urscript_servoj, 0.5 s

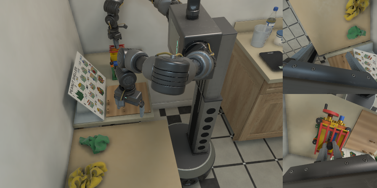R joints 114 49 -121 116 -72 9 123, 466 -356 228, 0 0 -100, -50 87 0, 18. L joints 137 49 -130 132 -69 20 -136, 401 341 313, 1 0 -100, 84 -54 1, 110. Torso joints 845. Base. Camera 371 1001 1059, -3 -71 -70, -99 10 -6
servoj([1.9976, 0.8592, -2.1180, 2.0170, -1.2624, 0.1568, 2.1536]) # right
rq_move(212) # right
servoj([2.3861, 0.8599, -2.2700, 2.3068, -1.2066, 0.3412, -2.3819]) # left
rq_move(0) # left
set_torso([0.845])
set_base([0.000, 0.000, 0.0000])

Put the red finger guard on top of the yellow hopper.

servoj([1.9846, 0.8551, -2.1151, 2.0231, -1.2537, 0.1474, 2.1648]) # right
rq_move(255) # right
set_base([0.000, 0.000, 0.0005])
